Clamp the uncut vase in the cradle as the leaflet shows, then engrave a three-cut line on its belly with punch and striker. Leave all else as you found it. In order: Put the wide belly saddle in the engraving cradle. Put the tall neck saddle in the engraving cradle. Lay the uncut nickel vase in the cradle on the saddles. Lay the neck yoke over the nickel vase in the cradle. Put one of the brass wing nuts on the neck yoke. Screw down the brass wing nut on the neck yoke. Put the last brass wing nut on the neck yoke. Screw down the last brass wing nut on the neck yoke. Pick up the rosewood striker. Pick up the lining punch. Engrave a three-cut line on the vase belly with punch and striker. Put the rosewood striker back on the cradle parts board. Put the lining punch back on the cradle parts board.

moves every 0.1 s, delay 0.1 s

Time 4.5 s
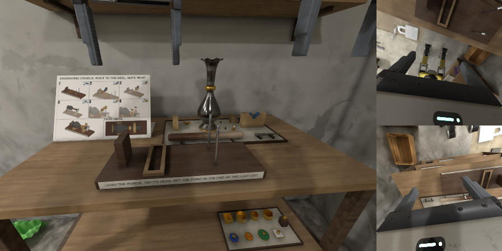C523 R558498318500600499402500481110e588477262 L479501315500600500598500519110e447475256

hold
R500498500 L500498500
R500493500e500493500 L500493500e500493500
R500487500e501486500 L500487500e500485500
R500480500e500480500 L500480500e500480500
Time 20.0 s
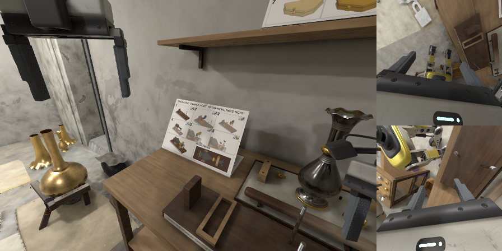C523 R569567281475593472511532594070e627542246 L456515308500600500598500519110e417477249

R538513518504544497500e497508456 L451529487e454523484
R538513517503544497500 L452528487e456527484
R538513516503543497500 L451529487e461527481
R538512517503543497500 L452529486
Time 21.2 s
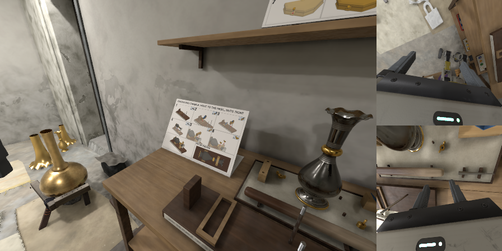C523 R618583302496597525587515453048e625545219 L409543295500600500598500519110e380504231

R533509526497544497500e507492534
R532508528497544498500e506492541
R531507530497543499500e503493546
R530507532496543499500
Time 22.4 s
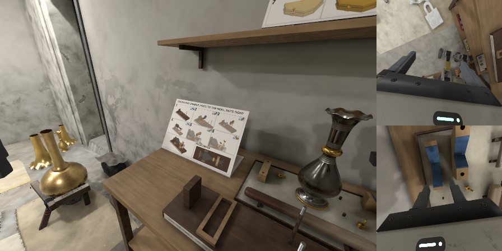C523 R654593337517598489446500416048e617539277 L409543295500600500598500519110e380504231

hold
R500502501
hold
R500500500500500500500
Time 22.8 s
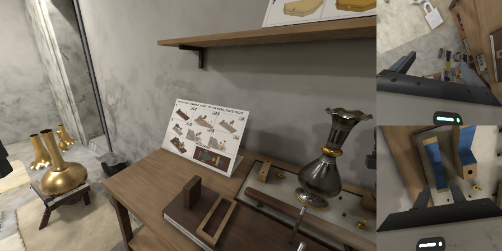C523 R655598339517598488441500419048e614541281 L409543295500600500598500519110e380504231

hold
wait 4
R499500501
hold
R500500501
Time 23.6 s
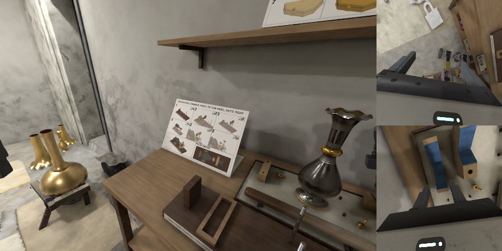C523 R655598339517598488441500419048e614541281 L409543295500600500598500519110e380504231

hold
hold
R499509499500499500500
R499518498
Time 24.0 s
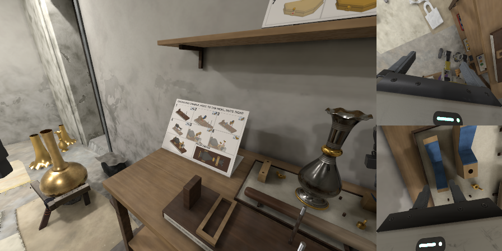C523 R655598340517598488441500419048e614541282 L409543295500600500598500519110e380504231

R500523498500499500500
R500524498
R500522499
R501517499
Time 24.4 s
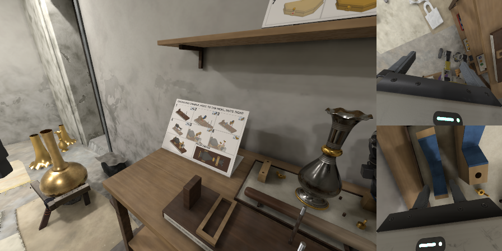C523 R655608339517598488442500419048e615544281 L409543295500600500598500519110e380504231

R500510500
hold
R500500500
R501499500500500500460
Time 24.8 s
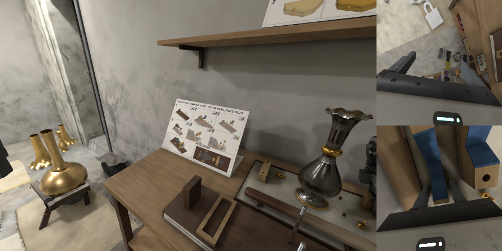C523 R655611339517598488442500418048e614545282 L409543295500600500598500519110e380504231

R501499500500500500460
R500500500500500500460
R500500500500500500490
R500500500500500500490
R500500500500500500490
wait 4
R500487500
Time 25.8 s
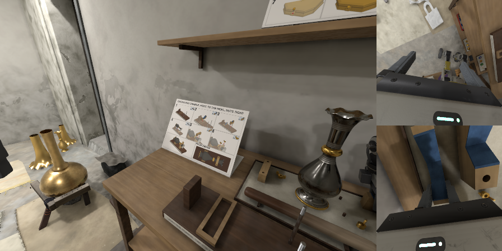C523 R655611339517598488442500418031e614545282 L409543295500600500598500519110e380504231

R499471500
R498455498500499500500
R494447495500497500500
R486453488500493500500
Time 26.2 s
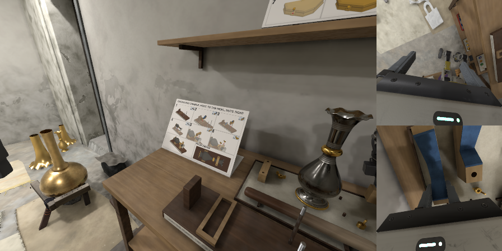C523 R655600338517598488443500418031e616541279 L409543295500600500598500519110e380504231

R478465481499488500500
R472473477499484500500
R465479472500480500500
R459483468500476501500
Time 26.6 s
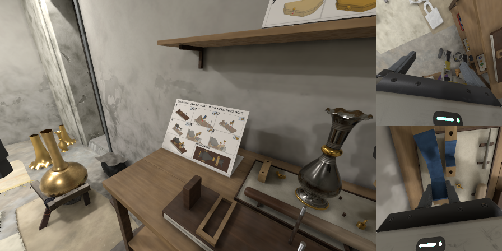C523 R646584332519598491457500410031e622538266 L409543295500600500598500519110e380504231

R455484464499473501500
R452484463499470500500e507508463 Le500500501
R450483462499467500500
R450483461499466501500
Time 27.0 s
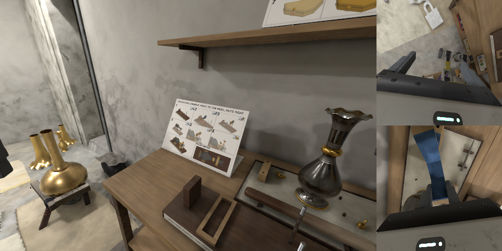C523 R628576317522598500494501400031e627540248 L409543295500600500598500519110e380504231

R450484461498467501500e502501473
R449484462499467501500e501493476
R446484466499468500500e500488485 Le500500500
R442485472499470500500e500488500 Le500500501
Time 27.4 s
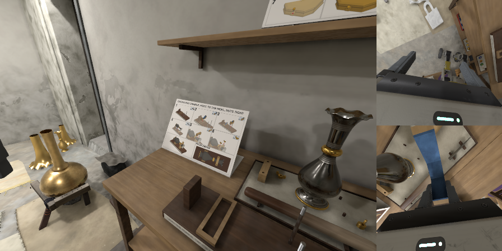C523 R607569301519598510542501409031e628541236 L409543295500600500598500519110e380504231

R437489483498472501500
R434493494498475501500
R435496506499482501500
R435499515499490501500
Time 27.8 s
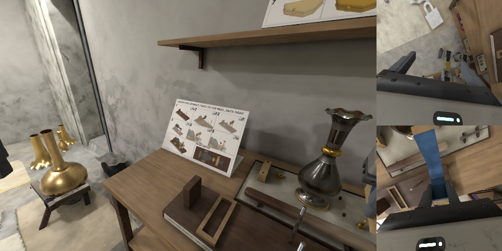C523 R581563293515598516574500433031e627537246 L409543295500600500598500519110e380504232

R436506520
R438514521499498501500e461493573
R442523521e463489555
R445530520e462488545
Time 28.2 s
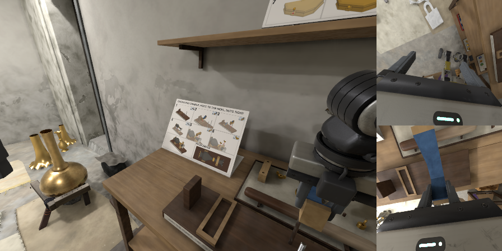C523 R555566300513598516580499440031e615535281 L409543295500600500598500519110e380504231

R452537517e462500538
R458539515e467508531
R469534511e472512522
R479525508
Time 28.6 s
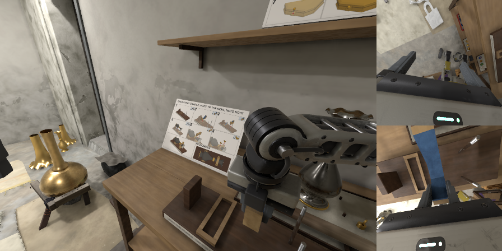C523 R534580308513598516580499441031e599534298 L409543295500600500598500519110e380504231

R489514504
R495505501
hold
hold
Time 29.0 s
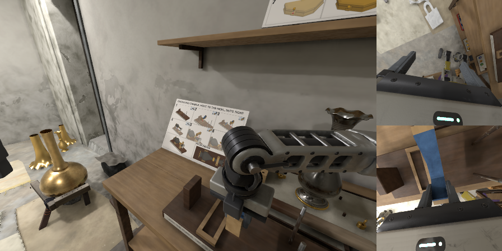C523 R528587310513598517581500441031e593537302 L409543295500600500598500519110e380504231

hold
hold
hold
R501500500
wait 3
R494504505
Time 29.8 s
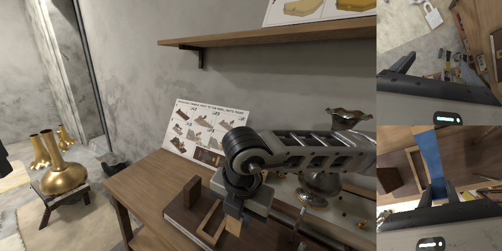C523 R529587310512598516581500441031e594537301 L409543295500600500598500519110e380504231

R486509510
R480514515
R478517518
R480520516501501501500
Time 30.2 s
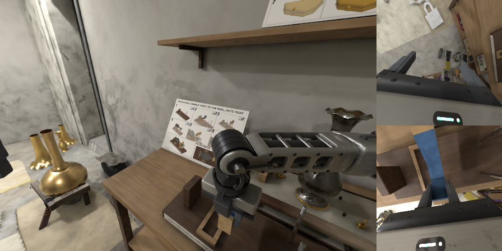C523 R524591314513598516580499441031e589539304 L409543295500600500598500519110e380504231

R485522512
R491521507
R496517503
R499509501
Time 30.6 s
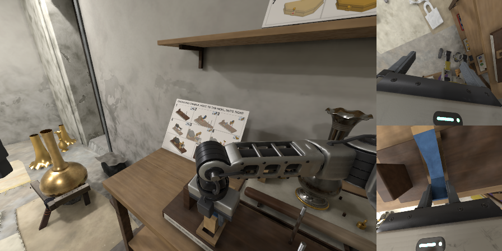C523 R517600320512598517580500440031e582544307 L409543295500600500598500519110e380504231

R500503500
hold
hold
hold
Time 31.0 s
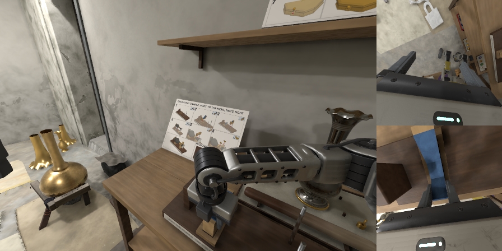C523 R517602320512598517580501440031e582545307 L409543295500600500598500519110e380504231

R500501500
R500503500
R500505500
R500505500
R500505500
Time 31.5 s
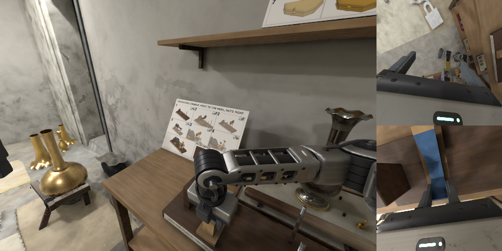C523 R517604320512598517580500440031e582546307 L409543295500600500598500519110e380504231

R500504500
hold
R500502500
hold
hold
R500500500
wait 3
R500500500500500500516
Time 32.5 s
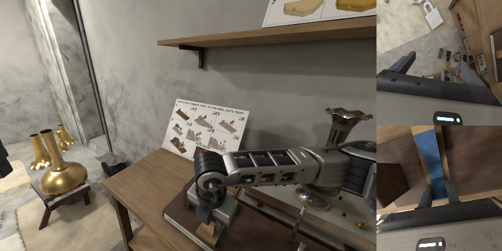C523 R517605320512598517580500440031e582546307 L409543295500600500598500519110e380504231

hold
hold
hold
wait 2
R500490499
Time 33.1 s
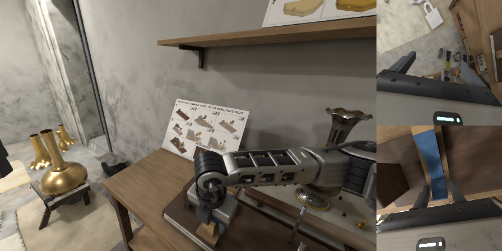C523 R517605320512598517580500440047e582546307 L409543295500600500598500519110e380504231

R499477499500499500500
R498462499501496499500
R498451499502492498500
R499444500504486497500e498465500
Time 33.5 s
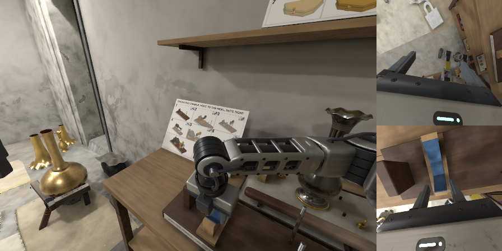C523 R516593319512598518582500443047e582542308 L409543295500600500598500519110e380504231

R500441502507479496500e501456496
R499440503509475496500e504451491
R499441503509473496500e507456487
R498443503510473497500e509468487
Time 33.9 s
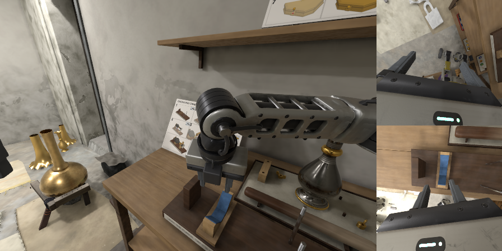C523 R516567320509594532596500472047e582525306 L409543295500600500598500519110e380504231

R498453503510474499500e512482488
R498490502509477500500
R498527502507481500500
R498537502505486500500
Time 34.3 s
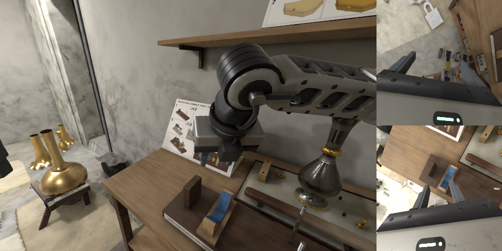C523 R515556321496589546600500508047e587517301 L409543295500600500598500519110e380504232

R499527501503492501500
R499514499501496501500
hold
hold
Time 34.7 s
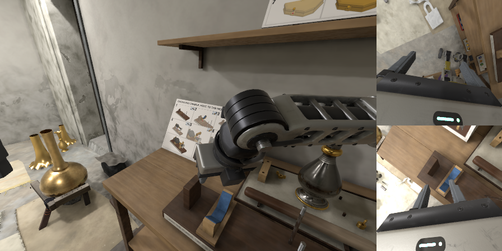C523 R514566321490587548598500520047e591524301 L409543295500600500598500519110e380504231

hold
B500500496
B500500485
B500500469
R501500500 L501500501 B500500453
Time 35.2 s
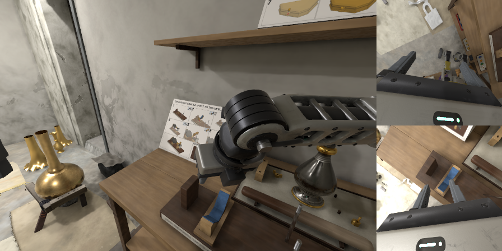C523 R514566321490587548598500519047e590524302 L409543295500600500598500519110e380504230

B500500441
R501500500 L501500501 B500500434
R501500500 B500500431
B500500432
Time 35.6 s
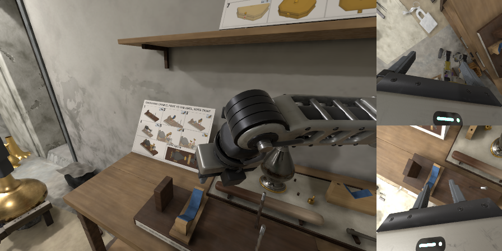C523 R515566321490587548598500519047e589524303 L409543296500600500598500519110e379504228

B500500438
B500500448
B500500461
R499500500 B500500477
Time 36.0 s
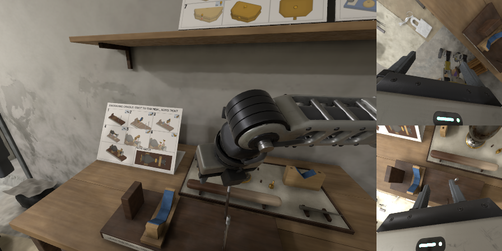C523 R515566321490587548598500520047e590524302 L409543296500600500598500519110e380504230

L499500499
R498500500
R499500500
hold
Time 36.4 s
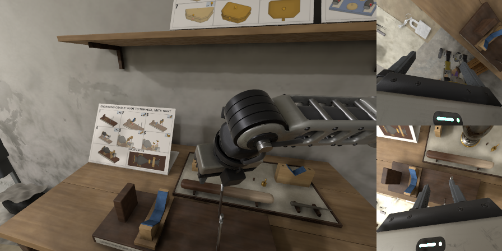C523 R514566321490587548598500520047e591524301 L409543295500600500598500519110e380504232

hold
hold
R512503503499505500500
R527506508498511500497
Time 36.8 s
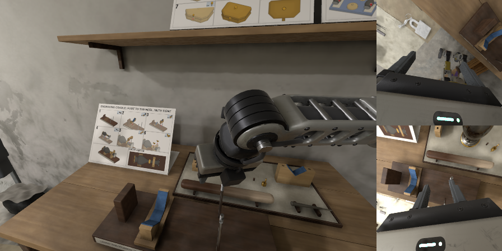C523 R515566322490587548598500519047e591524301 L409543295500600500598500519110e380504232

R543509513497519500500
R553512517496527500500
R558513521495534500500
R559513524495537501500e519506483
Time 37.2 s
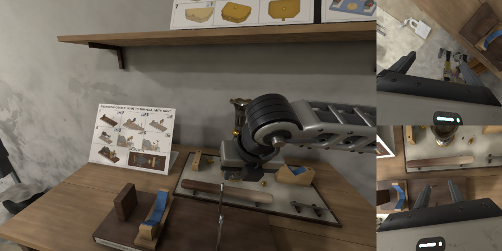C523 R534570328505589544599501486044e601528295 L409543295500600500598500519110e380504232

R557512526494539502500
R554511528495541503500
R551510530495542503500
R548509533496541504500
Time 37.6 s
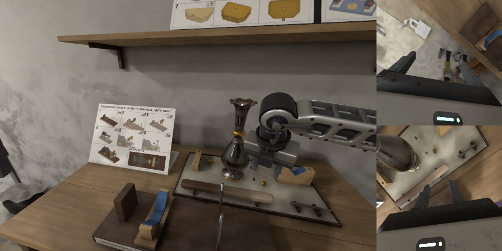C523 R558575339524593527574501433044e607531289 L409543295500600500598500519110e380504232

R545509536497541505500
R544509538498541505500
R542508540498538505500
R540508541499535505500
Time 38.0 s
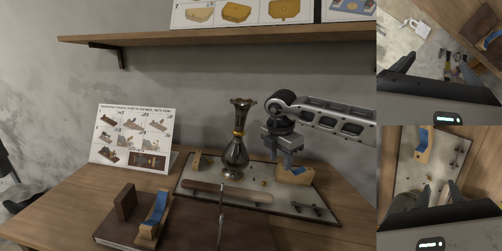C523 R578579354527596506522500403044e605533292 L409543295500600500598500519110e380504232

R535508537501529504500
R530508533502523503500
R524510527502518503500
R514516517501511502500
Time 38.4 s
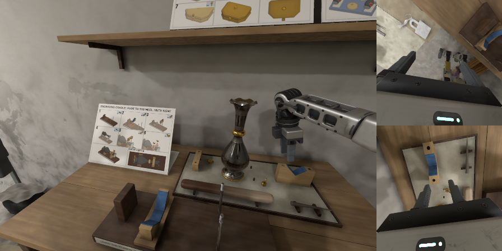C523 R593583369522598495481500402044e596534300 L409543295500600500598500519110e380504232

R506517508501505500500
R501510503
hold
R499500501
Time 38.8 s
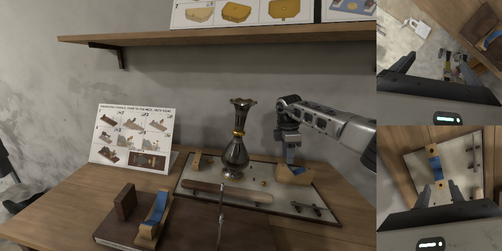C523 R596588372520598494474500404044e591537303 L409543295500600500598500519110e380504232

hold
hold
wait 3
R499500501
hold
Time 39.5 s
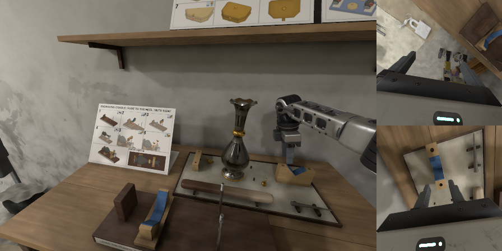C523 R596588372521598495474500403044e591537303 L409543295500600500598500519110e380504232

hold
hold
R497509500500499501500
R495518500
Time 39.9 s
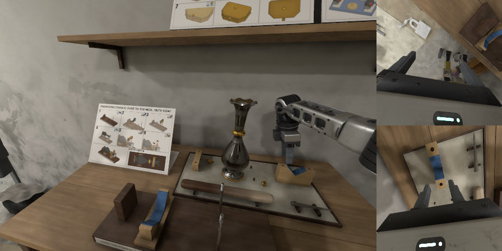C523 R596588372520598495474500403044e590537303 L409543295500600500598500519110e380504232

R495523500500498500500
R497524500
R500522500
R501518500
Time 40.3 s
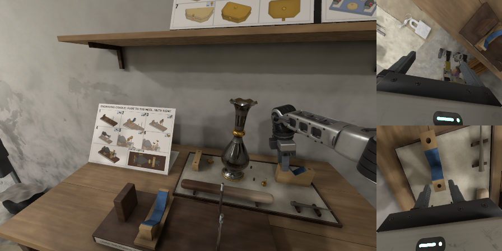C523 R594598372520598495476500403044e591541303 L409543295500600500598500519110e380504232

R500510500
hold
hold
R500500500500500500460
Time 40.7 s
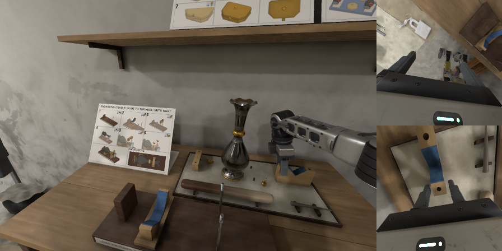C523 R594602372520598495476500403044e590543303 L409543295500600500598500519110e380504232

R501500500500500500460
R500500500500500500470
hold
R500500500
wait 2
R500486500
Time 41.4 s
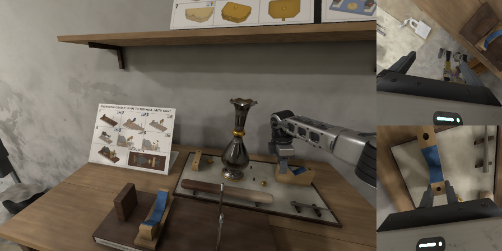C523 R594602372520598495476500403027e590543303 L409543295500600500598500519110e380504232

R498473498500499500500
R490465488500493500500e517481490 Le500500501
R480464476500487500500
R472469466500482500500
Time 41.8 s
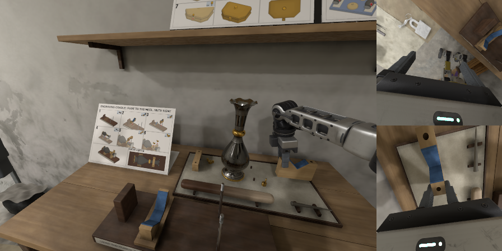C523 R591591369520598497483500401027e594538301 L409543295500600500598500519110e380504231

R467476460499477500500
R463479456499473500500
R461478454499470500500
R460478453500467500500
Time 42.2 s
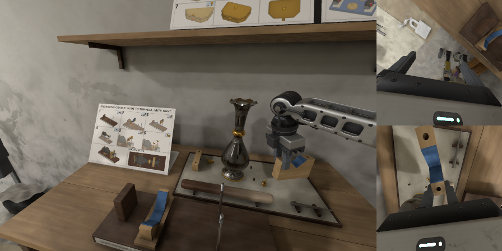C523 R577580352520598505519501402027e605534292 L409543295500600500598500519110e380504232

R459478453499465500500
R459478453499465500500
R458478453499465500500
R458478452500466499500e497489502
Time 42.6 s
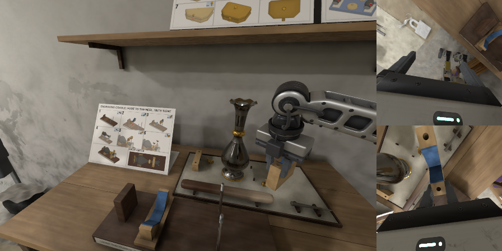C523 R559571332516598514564500423027e610532287 L409543295500600500598500519110e380504232

R458478452500467500500e492486506
R459479453499470500500e488484510
R461480455499474500500
R467483463500480500500
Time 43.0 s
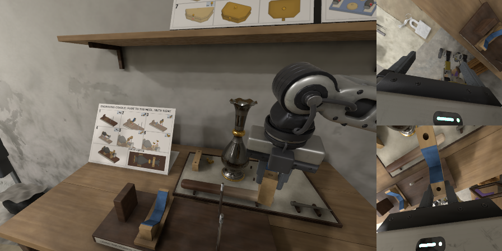C523 R542562312508598519592500460027e607527289 L409543295500600500598500519110e380504232

R476487472500486500500
R486492483499492500500
R494497493
R498499499
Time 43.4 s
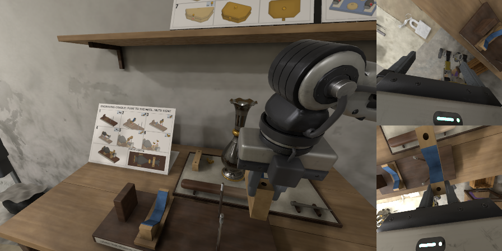C523 R533557302505598520597499477027e601521293 L409543295500600500598500519110e380504232

hold
hold
R489500502e491490504
R477501504501500500500e481484510
R468501506e472484515
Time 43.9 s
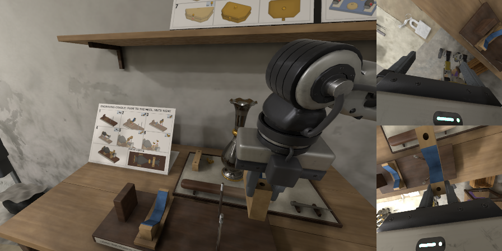C523 R532557302505598520597500477027e599520294 L409543295500600500598500519110e379504232

R466503507
R473507505
R484511503
R494508501
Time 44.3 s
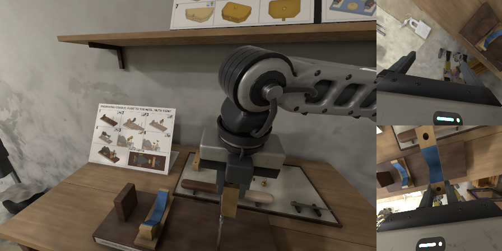C523 R519559304505598520597499477027e587515301 L409543295500600500598500519110e380504232

hold
hold
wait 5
R500501500
R500503500
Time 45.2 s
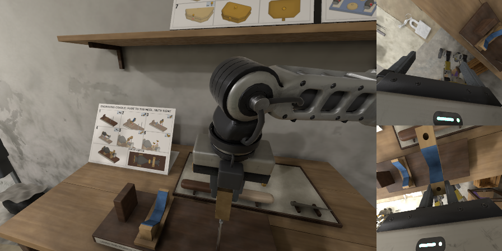C523 R517561305505598520597500477027e585516302 L409543295500600500598500519110e380504232

R500504500
R500504500
R500505500
R500505500
